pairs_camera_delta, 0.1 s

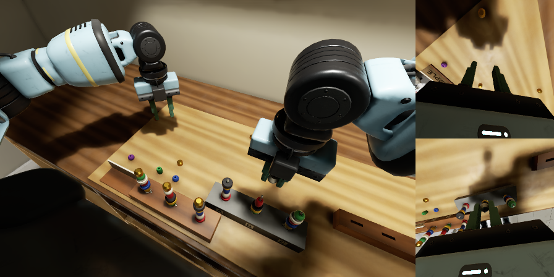R 128 76 349, 4 63 78, 89 34 -31, 18. L -137 -77 560, 0 68 73, 95 -23 21, 36. Base. Camera 1267, 0 -68 -74

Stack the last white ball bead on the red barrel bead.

R: position x=-13 y=+9 z=-15 rotation rx=-0.4 ry=-0.1 rz=+0.1 grip=-6 | L: position x=-29 y=-18 z=+41 rotation rx=+0.6 ry=-4.8 rz=-5.3 | base forward=+0 left=+0 turn_left=+0.0
